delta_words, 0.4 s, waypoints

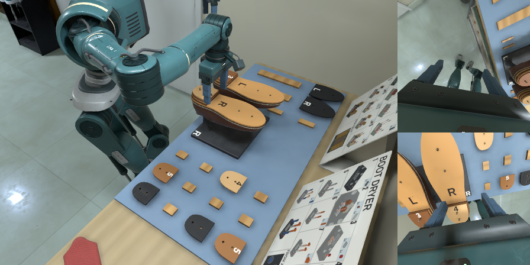R 50 553 744, 1 100 0, -58 0 -82, 80. L 42 506 1201, 1 100 1, 29 0 -96, 92. Base. Camera 786, 0 70 72, 100 0 0

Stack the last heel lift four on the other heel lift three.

R right 49 down 46 near 133 tipaway 0 L tipaway 0 B500500500
